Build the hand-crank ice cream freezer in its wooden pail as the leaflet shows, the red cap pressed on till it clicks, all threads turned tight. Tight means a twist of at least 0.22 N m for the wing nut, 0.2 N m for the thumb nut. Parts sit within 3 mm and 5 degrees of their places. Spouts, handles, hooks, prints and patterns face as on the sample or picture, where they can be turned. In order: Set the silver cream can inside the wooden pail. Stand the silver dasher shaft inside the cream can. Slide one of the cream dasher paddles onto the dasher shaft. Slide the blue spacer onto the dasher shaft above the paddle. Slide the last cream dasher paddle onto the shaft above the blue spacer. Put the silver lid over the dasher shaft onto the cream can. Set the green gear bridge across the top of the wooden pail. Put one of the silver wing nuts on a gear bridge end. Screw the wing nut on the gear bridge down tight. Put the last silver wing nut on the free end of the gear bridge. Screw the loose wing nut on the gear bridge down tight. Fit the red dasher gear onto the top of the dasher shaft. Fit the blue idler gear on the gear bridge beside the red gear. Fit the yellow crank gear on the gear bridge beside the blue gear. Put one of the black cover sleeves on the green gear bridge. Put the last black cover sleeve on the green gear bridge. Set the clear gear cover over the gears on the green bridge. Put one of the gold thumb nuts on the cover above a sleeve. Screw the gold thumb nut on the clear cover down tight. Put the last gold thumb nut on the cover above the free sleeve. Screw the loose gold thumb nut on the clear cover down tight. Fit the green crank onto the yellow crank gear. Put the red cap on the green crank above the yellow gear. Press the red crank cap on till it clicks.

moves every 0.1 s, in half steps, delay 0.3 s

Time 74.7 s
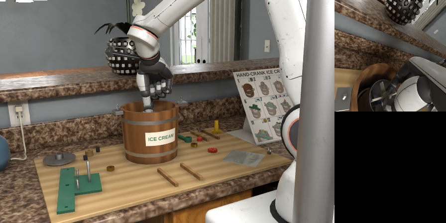C514 R485569523500600499512501599006t522547676i523583678m509564589r485560580l469559572e552463420

hold
hold
hold
Rt500506498i500494498
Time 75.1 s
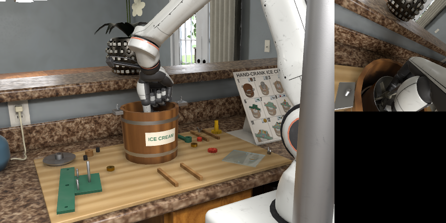C514 R485572523500600500512500599006t522547676i523583678m509564589r485560580l469559572e551463421

Rt501500500i500499500
Rt500499500i500501500
Rt500499500i500502500
Rt500498500i500502500
Rt500497500i500503500
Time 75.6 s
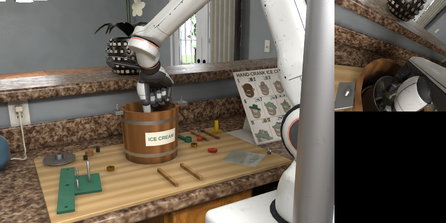C514 R485572523500600500512500599008t523545677i523585678m509564589r485560580l469559572e551463421

Rt499492500i499509500m500498504r500499502l501498504
Rt499494500m500496506r500498509l500498505
Rm500499510l501497508
Ri499505500m500500506r500499504l500499505
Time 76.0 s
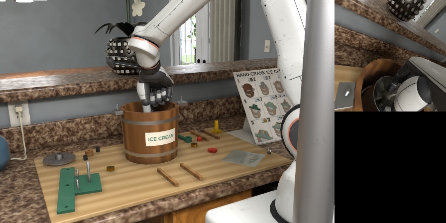C514 R485572523500600500512500599014t522541677i523589678m509563590r485560580l469559573e551463421

Ri499506500m500500504r500500503l500500504
Rm499500503r500500503l501500502
R504496499t499497500i498507501m499500503l501500502
R504494499i498508502m499500503r500500503l501500502
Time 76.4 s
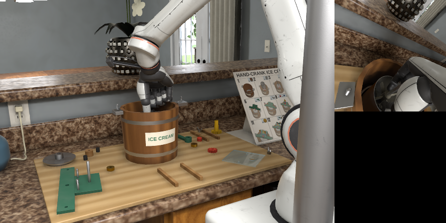C514 R485572523500600500512500599015t522539676i522592677m510561599r486558589l469557581e551463421

R502492499t499496501i498508502m500500503l500500502
R503490501m500500503r500499502
R503490501m500501503l501499501
Rl501499501
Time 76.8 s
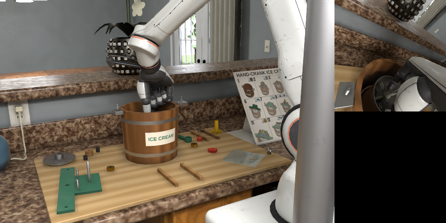C514 R485571522500600500512500599019t521538676i521596678m509561602r486558592l469556583e551463421

Rt500498500i500502500
Rt501500500
Ri500500499
R502492499t500501500
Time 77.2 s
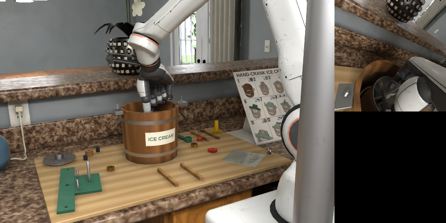C514 R485570523500600500512500599023t521536677i521598679m509561605r486557594l470555584e551463421

R502480499
R502458499i499500500
R504434499i500498500
R502420499
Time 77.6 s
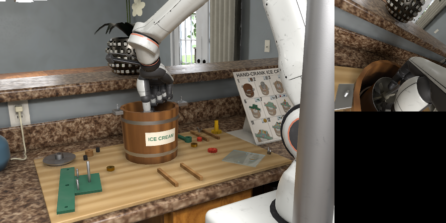C514 R485567523500600500512500599022t521537677i521598678m509562605r486557594l470555585e552463420

R499416498i500498500
R481438501
R452468508501500502500
R425500512501498502500
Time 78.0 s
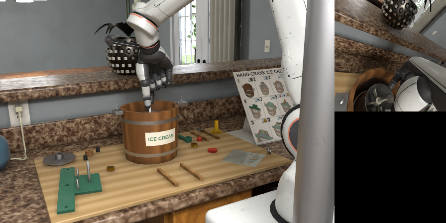C514 R485552523500600500512500599021t521537677i521597678m509561605r486557594l470555585e555461417

R406514513501496502500
R398522509501494504500
R399526505501490504500
R404534496503486503500
